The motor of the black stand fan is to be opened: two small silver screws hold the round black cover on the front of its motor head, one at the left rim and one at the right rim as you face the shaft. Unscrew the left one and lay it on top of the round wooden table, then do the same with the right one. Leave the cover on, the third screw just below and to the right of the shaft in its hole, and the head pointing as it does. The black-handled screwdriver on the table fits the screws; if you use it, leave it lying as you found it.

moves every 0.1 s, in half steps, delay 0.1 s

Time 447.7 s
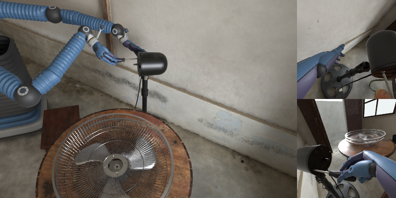C546 R462696514576565509512500401017t514525644i523554642m507560643r491535558e361692431 L489715538515549414420455460005t562380584i526363632m495357638r479368635e343674611

R499498507459498491500
R499500507459498491500
R500498506460498493500
R500498506460498493500
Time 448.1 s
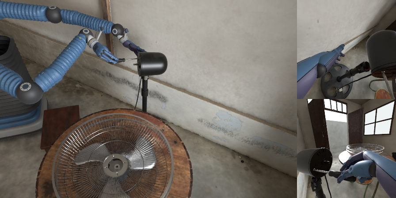C546 R462696514579560492513471405017t514525644i523554642m506560643r491535558e362689434 L489715538515549414420455460005t562380584i526363632m495357638r479368635e343674611

R499498509460500493500
R499500509460500493500
R500500506460498493500
R500500504460498493500
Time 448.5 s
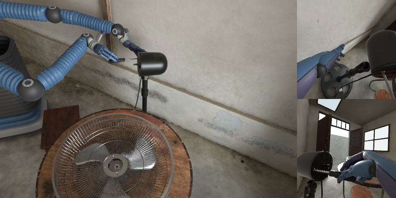C546 R462696515582552476512444418017t514525644i523554642m506560643r491535558e364687436 L489715538515549414420455460005t562380584i526363632m495357638r479368635e343674611

R500500504460498493500
R500502506460498493500
R500502506459498491500
R500502504459498491500
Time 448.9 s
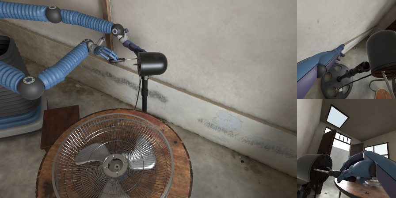C546 R462696515585540464510423437017t515525644i523554642m506560643r491535558e365684437 L489715538515549414420455460005t562380584i526363632m495357638r479368635e343674611

R500502504460498493500
R501502502460498493500
R501500502458498493500
R501500502458498493500
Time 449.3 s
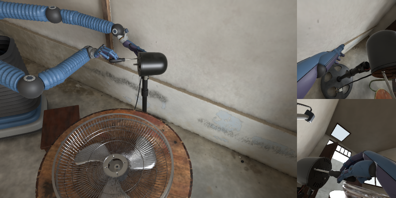C546 R462697515587524457506408462017t515525644i523554642m506560643r491535558e365682437 L489715538515549414420455460005t562380584i526363632m495357638r479368635e343674611

R501502502460498493500
R501502502460498493500
R501502502460498493500
R501502502460498493500
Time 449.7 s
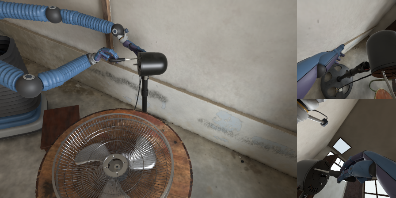C546 R462697515588506453502401490017t515525644i523554642m506560643r491535558e364680435 L489715538515549414420455460005t562380584i526363632m495357638r479368635e343674611

R500504500469498493500
R500500500483500496500
hold
R501494502 L493494503
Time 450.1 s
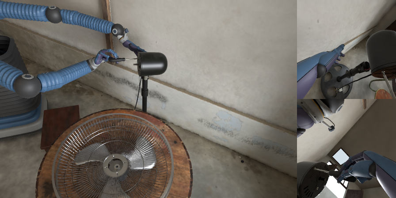C546 R462697515589493454498401511017t515525644i523554642m506560643r491535558e364679434 L489715538515549414420455460005t562380584i526363632m495357638r479368635e343674611

hold
R498496501497500499500
R499498498484498498500
R501500497470498495500t501525498m500484491
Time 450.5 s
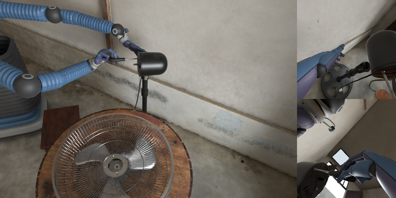C546 R462697516589492454497401512017t515525644i523554642m506560643r491535558e364679434 L489715538515549414420455460005t562380584i526363632m495357638r479368635e343674611

R501500497463498494500e497486493
R499502498460498493500 L492494501
R499500498460498493500
R498500496461498494500
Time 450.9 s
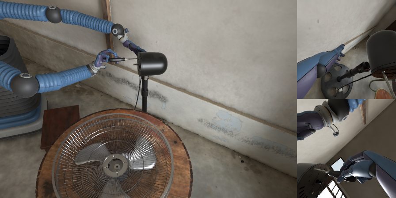C546 R462697515589478459493407536017t515525644i523554642m507560642r491535558e362675431 L489714538515549414420455460005t562380584i526363632m495357638r479368635e343674611

R499500498461500494500e491502482
R498500496460498493500
R498504496460498493500 L493494503
R498498494460498493500
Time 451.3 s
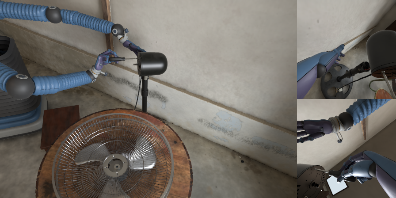C546 R462698516587463469488421560017t515525644i523554642m507560642r491535558e360673426 L489715538515549414420455460005t562380584i526363632m495357638r479368635e343674611

R497498497460498493500e488496481
R498498494461498494500e479508470
R497500493461498494500
R495498493463498494500e480504472
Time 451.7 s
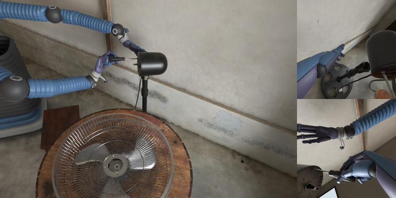C546 R462698515586452482484442580017t515525644i523554642m507560642r491535558e356671420 L490714538515549414420455460005t562380584i526363632m495357638r479368635e343674611

R494498500476500495500e485514480
R494500500
hold
R496492502t501525498m498484492
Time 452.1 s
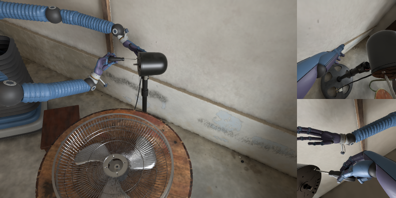C546 R461698515584447491482457589017t515525644i523554642m507560642r491535558e352672415 L490715538515549414420455460005t562380584i526363632m495357638r479368635e343674611

hold
hold
R498496501
hold
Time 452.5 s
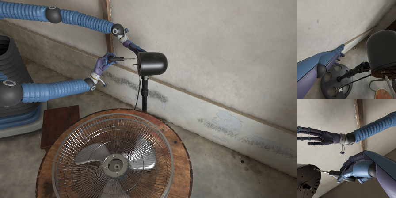C546 R461698515584447491482457589017t515525644i523554642m506560642r491535558e352672415 L490714538515549414420455460005t562380584i526363632m495357638r479368635e343674610

Ri499491497
hold
hold
R496492500510498502500
R493494499529496503500
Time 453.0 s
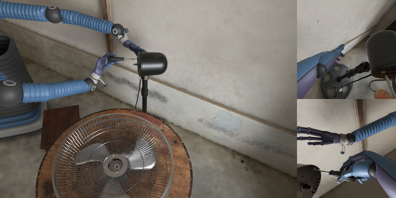C546 R461698515584447491482457588017t515525644i524554643m506560642r491535558e352672415 L490714538515549414420455460005t562380584i526363632m495357638r479368635e343674611

R493496503552498505500
R493494509569502510500
R494488511577504514500e530552552
R493484509581504514500e532544556
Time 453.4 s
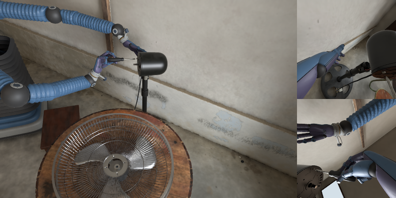C546 R460698515587460472485424564017t515525644i524554643m506560642r491535558e355680419 L490715538515549414420455460005t562380584i526363632m495357638r479368635e343674611

R492482508581504514500e526548552
R494486507581504514500e522548549
R494484507581506514500e520544548
R495484504581506514500e516542543
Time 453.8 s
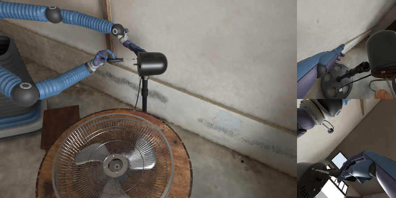C546 R459698515589491455495401511017t515525644i524554643m506560642r491535558e360688428 L490714538515549414420455460005t562380584i526363632m495357638r479368635e343674611

R496482502581504514500e511540537
R497482499581504514500e508538531
R497482499581504514500e505538528
R497484499580506515500e504540524
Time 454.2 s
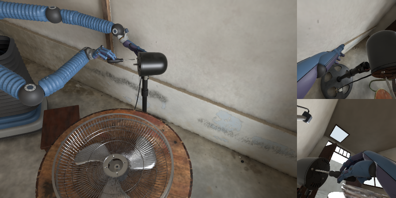C546 R459697515587527458505412453017t515525644i524554643m506560642r491535558e362695435 L489715538515549414420455460005t562380584i526363632m495357638r479368635e343674611

R498482496580504515500e499542520
R500486494580504515500e495546515
R501484491580504515500e492544512
R499488492579504513500e489546511
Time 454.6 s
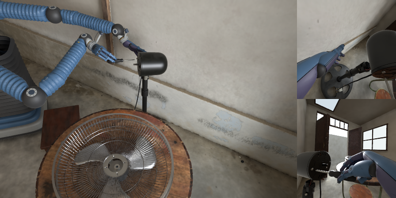C546 R459697515581555481510455411017t514525644i524554643m506560642r491535558e362703438 L490715538515549414420455460005t562380584i526363632m495357638r479368635e343674611

R501490491579504513500t500525498i498490496e487552510
R502492490580504515500e484556509
R502492490580504515500e482558509
R501492491580504515500e479562511
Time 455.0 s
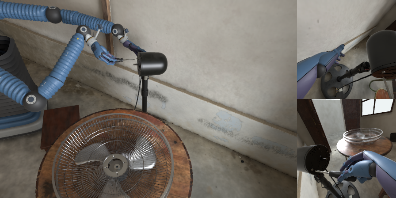C546 R460696515575564515509513401016t513525644i523554642m506560643r491535558e359713440 L490715538515549414420455460005t562380584i526363632m495357638r479368635e343674611

R500498489579504513500e475566513
R504500488579502513500e472570516
R502500490573502513500e472570520
R503498492565502512500t503525498m500483492e476562525
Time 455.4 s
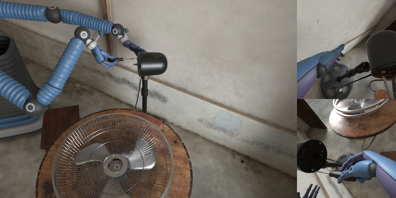C546 R460696514570553549503566425016t513526644i523553642m506560643r491535558e354726442 L490715538515549414420455460005t562380584i526363632m495357638r479368635e343674611

R502498495551502509500
R501500497535502505500
R500498500520502502500
hold
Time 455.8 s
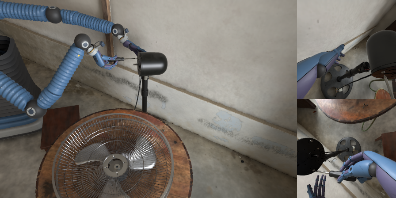C546 R461696514568537563497587452016t514526644i524553642m506560643r491535558e350737447 L490715538515549414420455460005t562380584i526363632m495357638r479368635e343674611

hold
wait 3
R498496501
R500498500
R503498501
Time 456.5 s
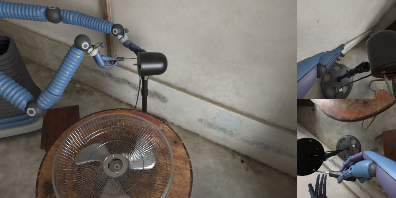C546 R461696514568536564497588453016t514526644i524553642m506560643r491535558e349738447 L490715538515549414420455460005t562380584i526363632m495357638r479368635e343674611

hold
R501494502t504525498
R503494501
hold
